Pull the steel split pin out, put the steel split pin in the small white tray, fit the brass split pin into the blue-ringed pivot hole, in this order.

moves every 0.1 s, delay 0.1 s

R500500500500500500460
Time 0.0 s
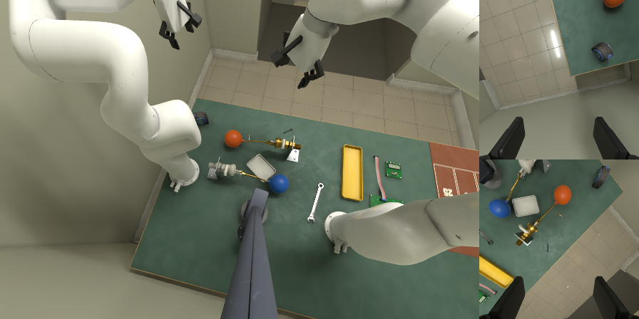C568 R541614363489599503450492586089e592556264 L446627421508600502453506412089e446555313

R496506495501497501460
R490514488501493502460
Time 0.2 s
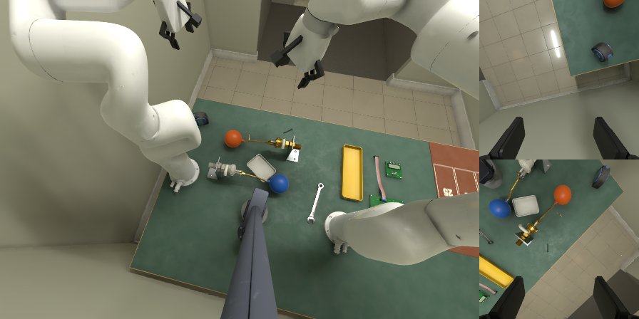C568 R540614363489599503450492586086e592556264 L446627421508600502453506412089e446555313

R482526478502489504460
R477534472503486505460
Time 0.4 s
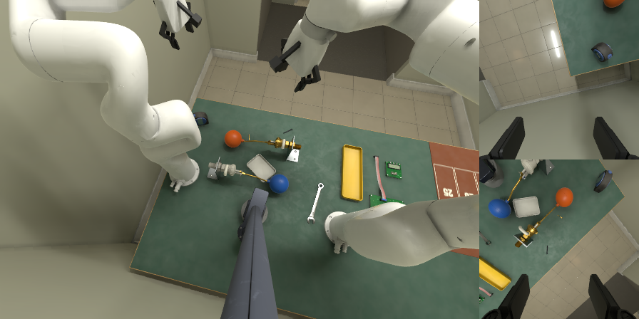C568 R537619359486599503444490582071e593555261 L446627421508600502453506412089e446555313

R475538467505484506460
R474540466505482506460
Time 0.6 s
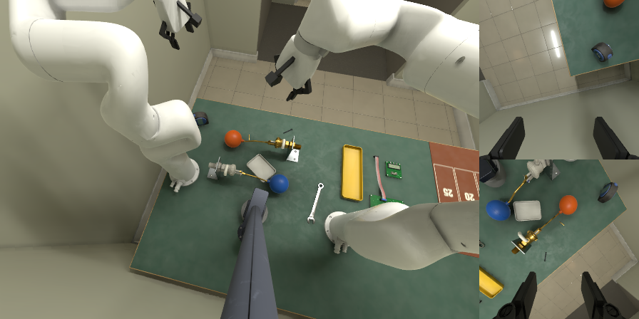C568 R533626353482598504436486576053e594555257 L446627421508600502453506412089e446555313

R474540465506482506461
R474540466506483506500
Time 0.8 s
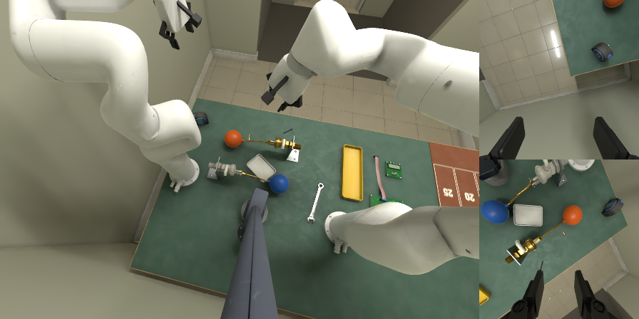C568 R528634347478597505428481567034e595555254 L446627421508600502453506412089e446555313

R474540466506484506500
R474539467506484506500
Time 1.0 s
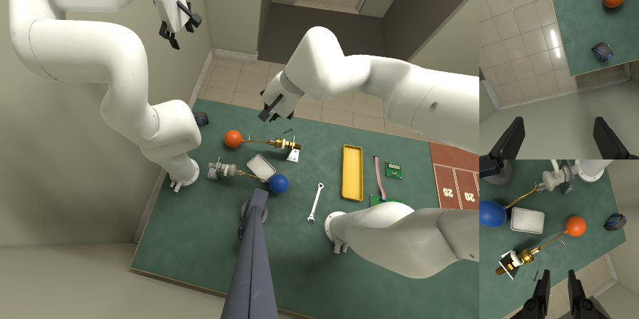C568 R522641340474596506422475558016e596555252 L446627421508600502453506412089e446555313

R474540467507484506500
R473540466508483506500
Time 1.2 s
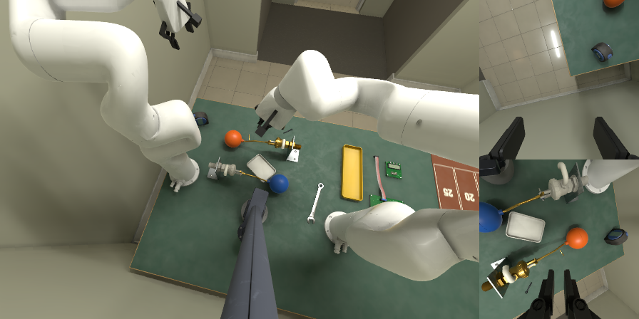C568 R518648334470595507418470548014e596555251 L446627421508600502453506412089e446555313

R474541466507484505500
R475541467507485505500
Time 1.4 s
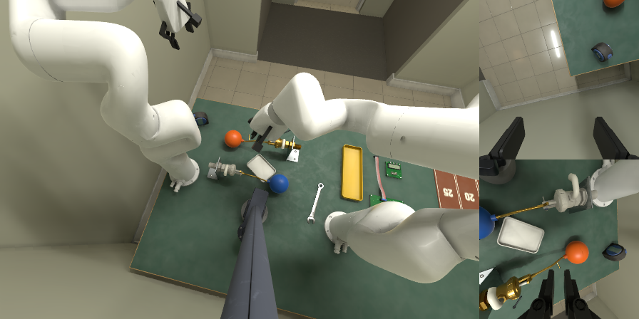C568 R513656328466594508414466537014e595555252 L446627421508600502453506412089e446555313

R477541468506487504500
R480540471506490504500
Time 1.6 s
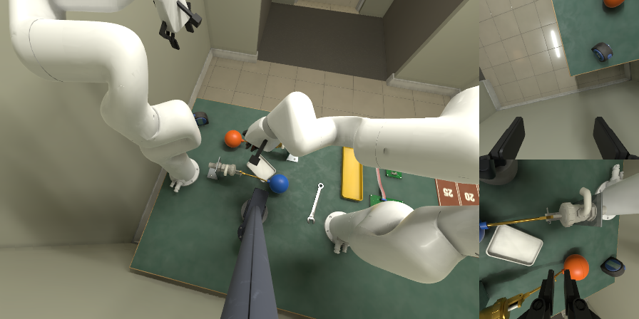C568 R508664321463592508412462528014e593555255 L446627421508600502453506412089e446555313

R486535477504493503500
R492528483503496502500
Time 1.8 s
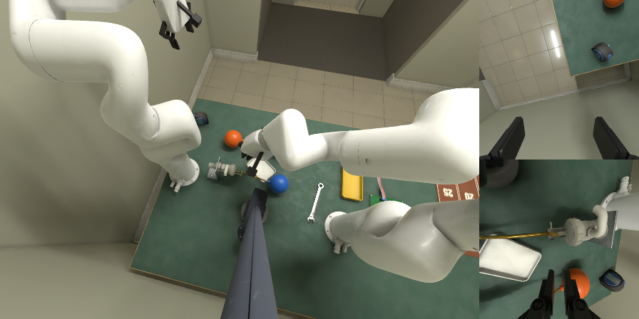C568 R505671317460591509411460522014e589555258 L446627421508600502453506412089e446555313

R496517490
R498509495
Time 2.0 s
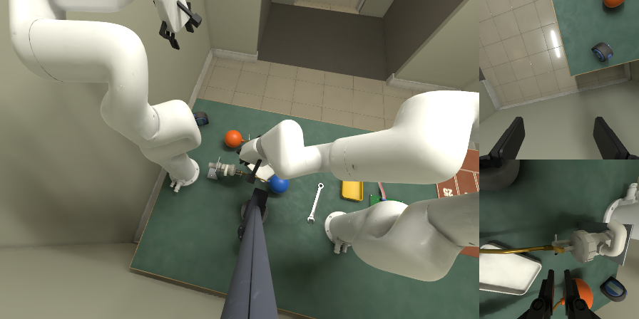C568 R504675314460591509411459520014e586556260 L446627421508600502453506412089e446555313

hold
R499501499
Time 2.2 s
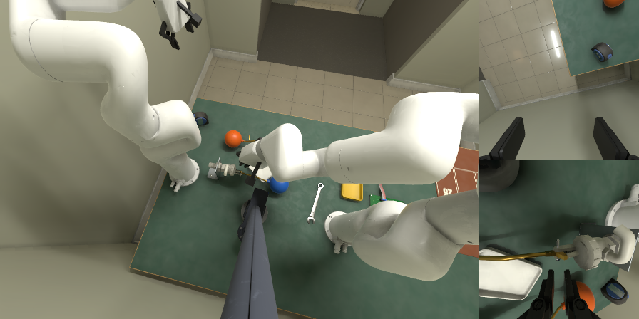C568 R504676314460591509411459520014e586556261 L446627421508600502453506412089e446555313

hold
hold
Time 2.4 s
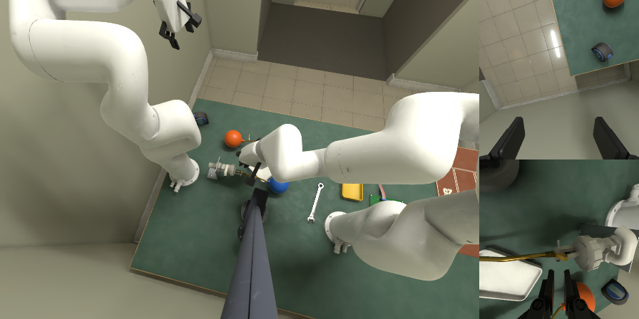C568 R504676314460591509411458520014e586556261 L446627421508600502453506412089e446555313

hold
R499502496
R498503492
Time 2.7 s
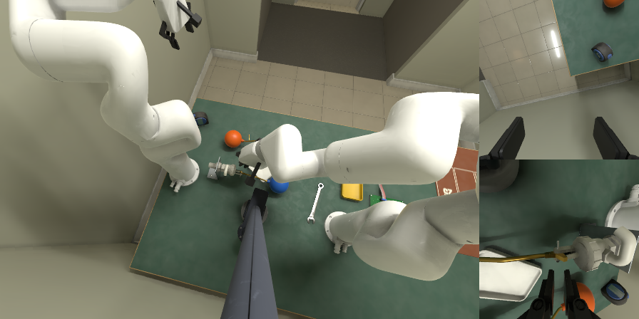C568 R504676314459591510411458520014e586556260 L446627421508600502453506412089e446555313

R497504489
R498502492
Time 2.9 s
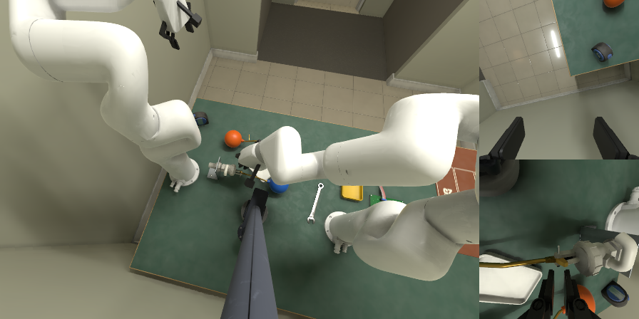C568 R503676312459591509411458520014e585556260 L446627421508600502453506412089e446555313

R499502495
hold
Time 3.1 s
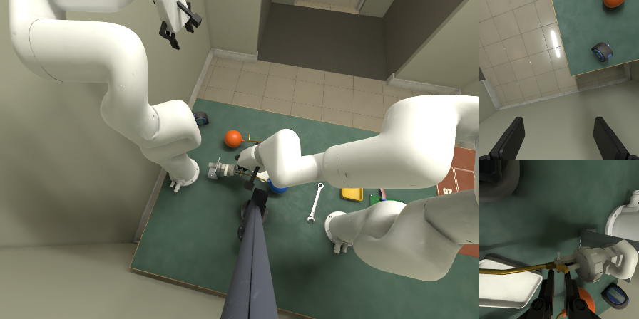C568 R503677311460591509411459520014e585556260 L446627421508600502453506412089e446555313

R499500499
hold
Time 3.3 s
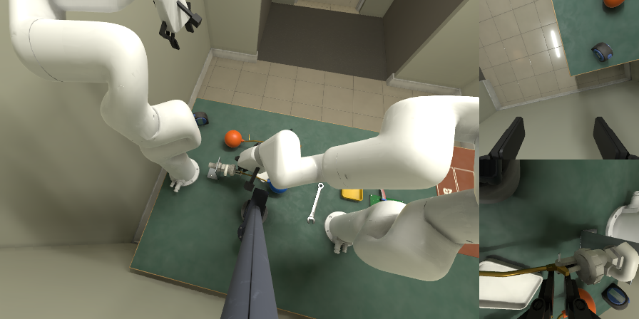C568 R503677310460591509411458520014e585556260 L446627421508600502453506412089e446555313

R499499500500499500486
hold
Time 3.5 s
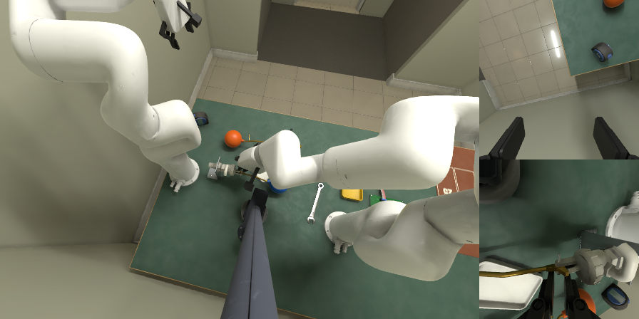C568 R503677310460591509411459520014e585556260 L446627421508600502453506412089e446555313

R500500501500500500500
hold
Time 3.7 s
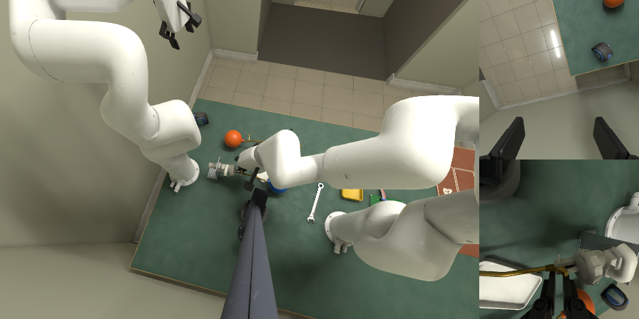C568 R503677310460591509411459520006e585556260 L446627421508600502453506412089e446555313

hold
hold
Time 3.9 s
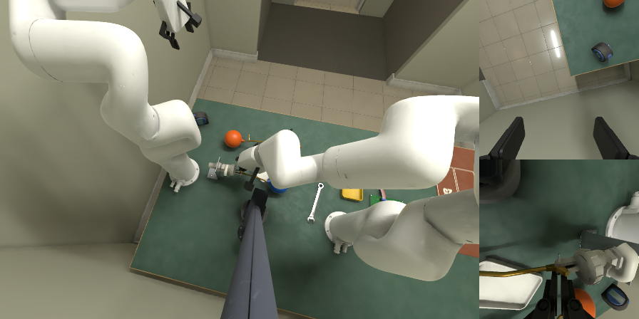C568 R503677310460591509411459520003e585556260 L446627421508600502453506412089e446555313

hold
R501499502
R501499505
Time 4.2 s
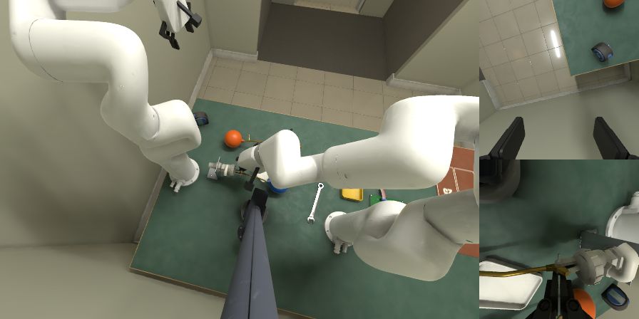C568 R503677310460591509411459520002e585556260 L446627421508600502453506412089e446555313

R502499509
R503499513
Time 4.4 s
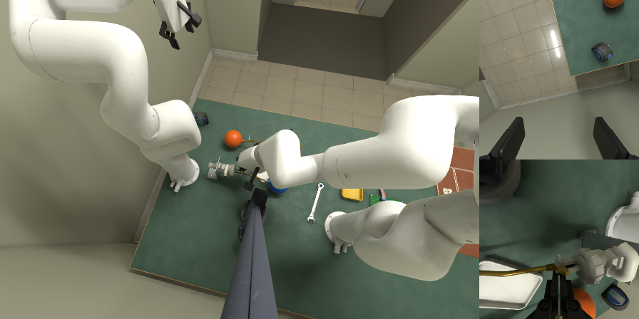C568 R503677311460591509411459520002e585556261 L446627421508600502453506412089e446555313

R504499516
R504500517
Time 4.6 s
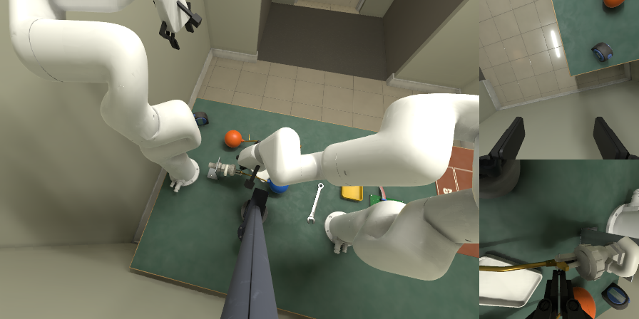C568 R504677313460591509411459520002e585556262 L446627421508600502453506412089e446555313

R503500515
R502501510
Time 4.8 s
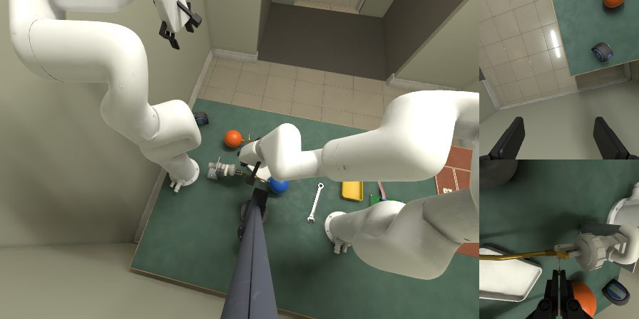C568 R504677317459591509411458520002e584556263 L446627421508600502453506412089e446555313

R502500505
hold
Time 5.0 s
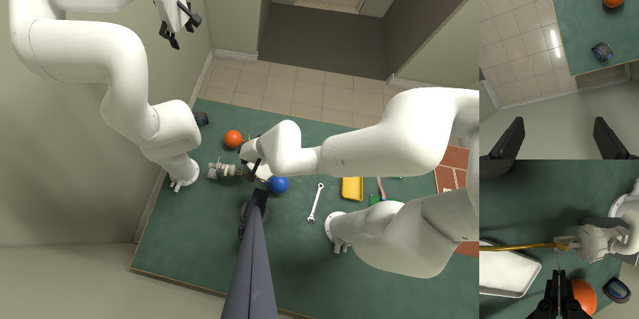C568 R505677319460591509411459520002e584556263 L446627421508600502453506412089e446555313

hold
R511503503501500496500
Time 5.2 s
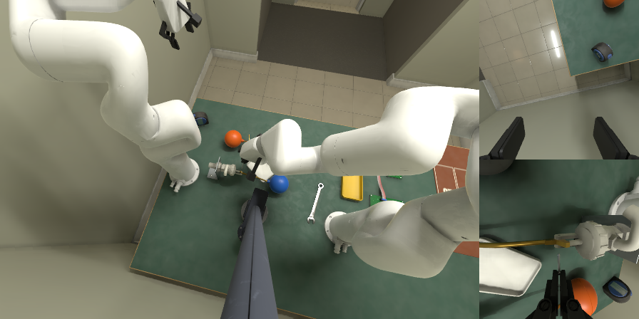C568 R505677319460591509411459520002e584556263 L446627421508600502453506412089e446555313

R524507506502501491500
R539512504502502485500
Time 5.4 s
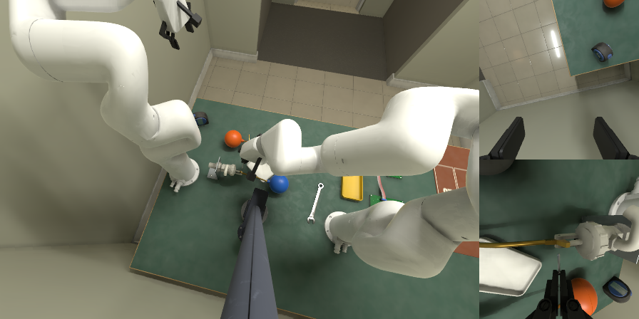C568 R507677319462592510410461520002e585556263 L446627421508600502453506412089e446555313

R541514497502502483500
R534518495502502486500
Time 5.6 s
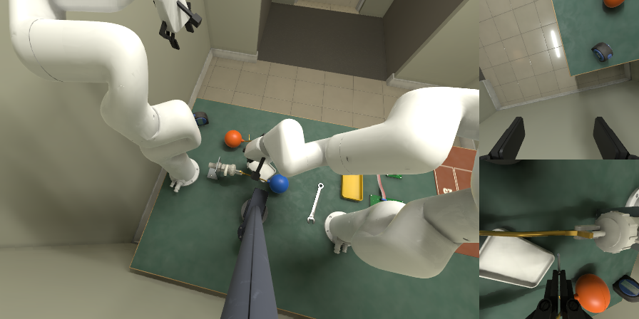C568 R514680320472595512407470521002e587556262 L446627421508600502453506412089e446555313

R520519497501501491500
R508514499
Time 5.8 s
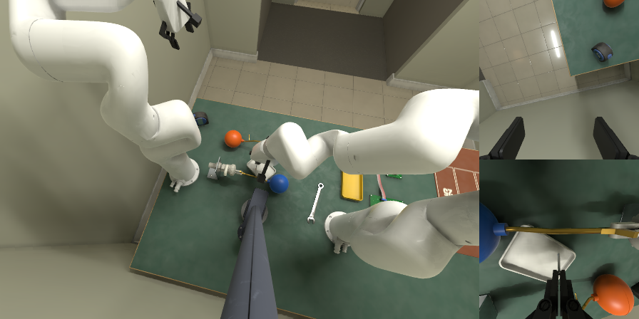C568 R521683319480597514405478521002e587556263 L446627421508600502453506412089e446555313

hold
hold
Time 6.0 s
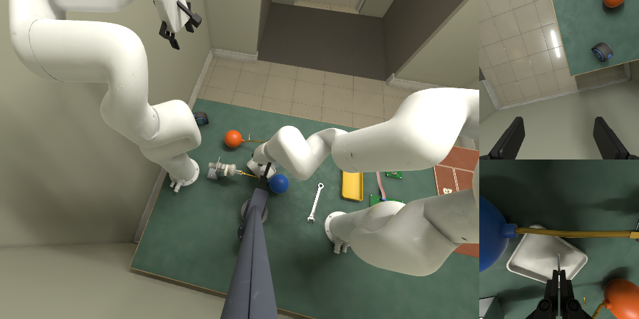C568 R522686319483598514404480522002e586556264 L446627421508600502453506412089e446555313

R500500500
hold
R499503501
R498509502
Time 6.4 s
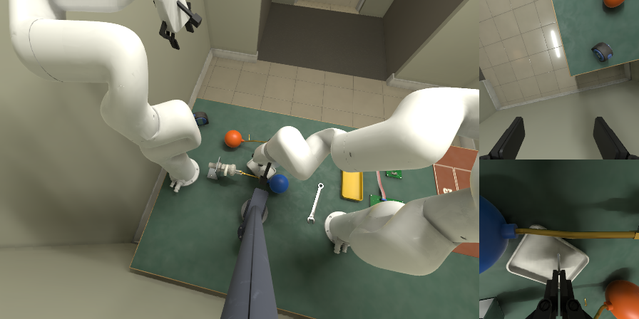C568 R522686319483598514404480522002e586556264 L446627421508600502453506412089e446555313

R498513502
R499512502
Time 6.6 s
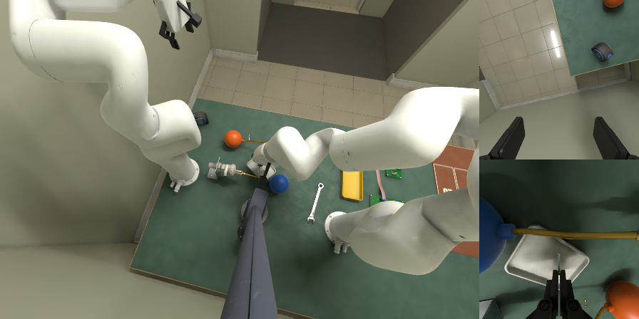C568 R522688319483598513404480522002e584557267 L446627421508600502453506412089e446555313

R499508501501500500500
hold
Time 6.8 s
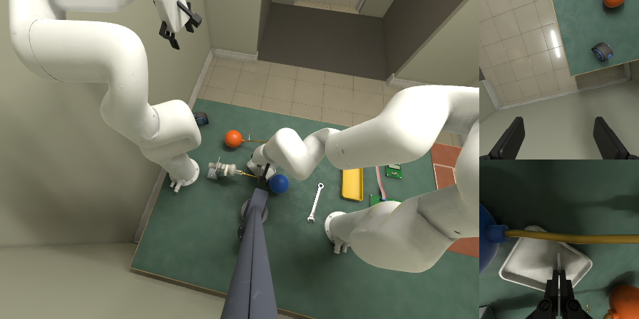C568 R521690320483598514404480522002e583557268 L446627421508600502453506412089e446555313

hold
R500500500
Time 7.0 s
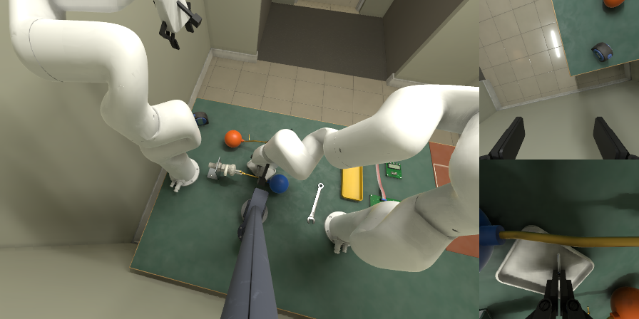C568 R521691320483598514404480521002e582557269 L446627421508600502453506412089e446555313

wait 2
R500500500500500500510
hold
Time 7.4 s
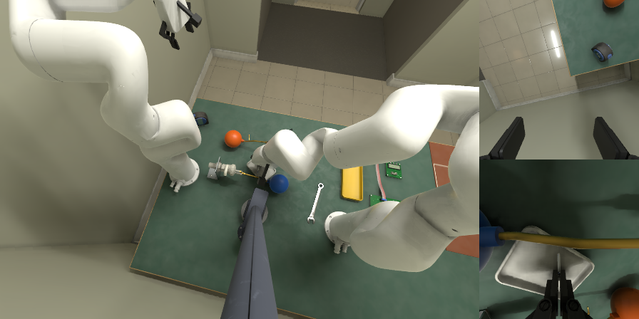C568 R521691320483598514404480521002e582557269 L446627421508600502453506412089e446555313

hold
hold
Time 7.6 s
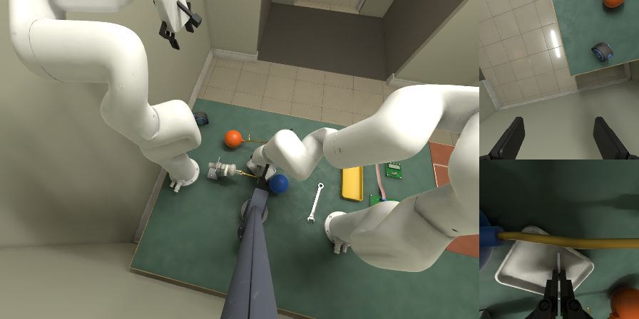C568 R521691320483598514404480521010e582557269 L446627421508600502453506412089e446555313

hold
hold
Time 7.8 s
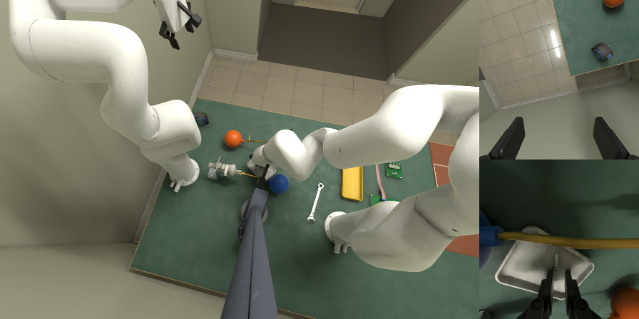C568 R521691320483598514404480521016e582557269 L446627421508600502453506412089e446555313

hold
hold
R500486503497499499500
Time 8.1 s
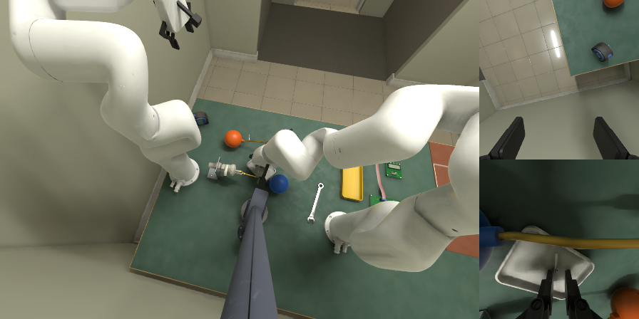C568 R521691320483598514404480521016e582557269 L446627421508600502453506412089e446555313

R499472508494498497500
R492459521486496496500
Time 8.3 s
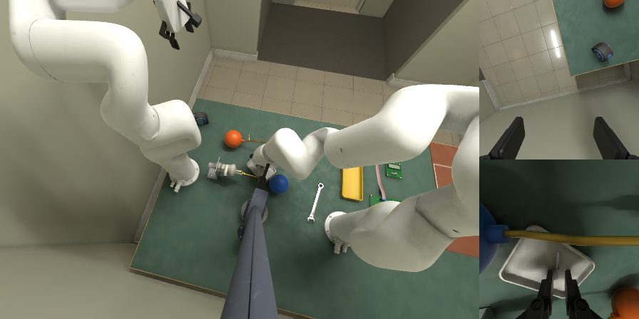C568 R521686321484598511404482521016e585557266 L446627421508600502453506412089e446555313

R488460530477493493500
R482464543469491493500
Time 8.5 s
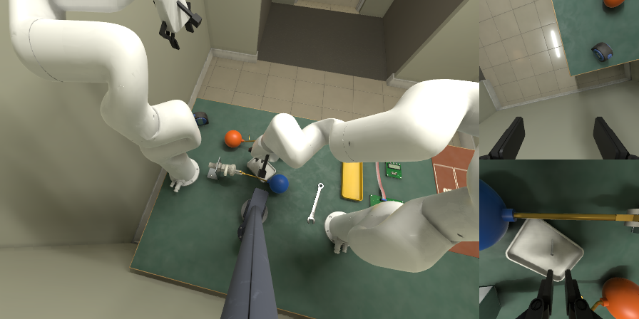C568 R519679326488599498403488519016e585557267 L446627421508600502453506412089e446555313

R481475547465489493500
R484493551461490495500
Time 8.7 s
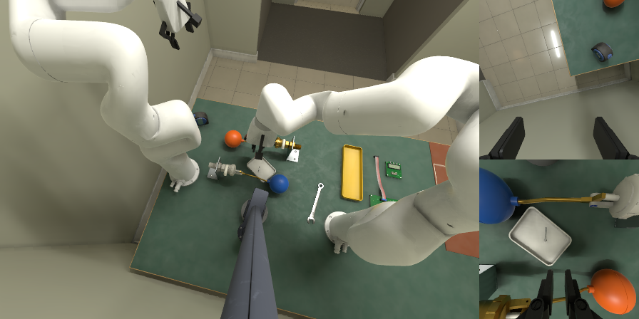C568 R515673334493597476401497514016e580561279 L446627421508600502453506412089e446555313

R487506551461490498500e461572596
R492522544464492500500
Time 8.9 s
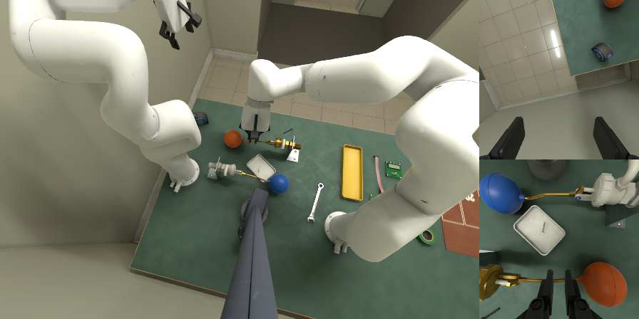C568 R512673344497588453400501508016e573572296 L446627421508600502453506412089e446555313

R494529538469493502500
R497531526477495502500
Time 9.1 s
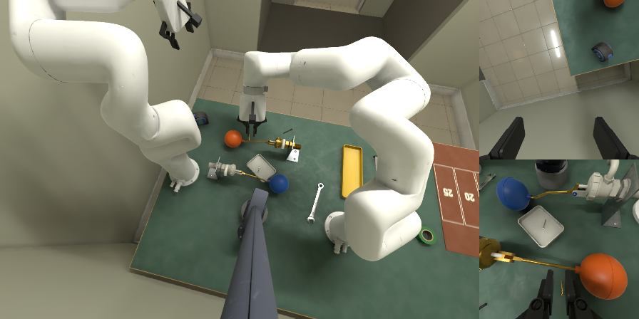C568 R511678351499577436400501503016e567590311 L446627421508600502453506412089e446555313

R500529516485497501500
R499519507492499501500
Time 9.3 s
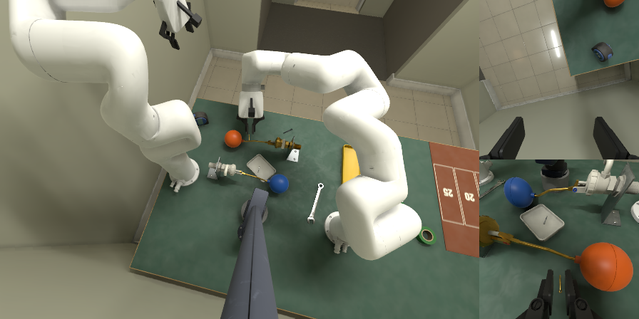C568 R511683355500570428400500500016e565605318 L446627421508600502453506412089e446555313

R499511502
R500504501
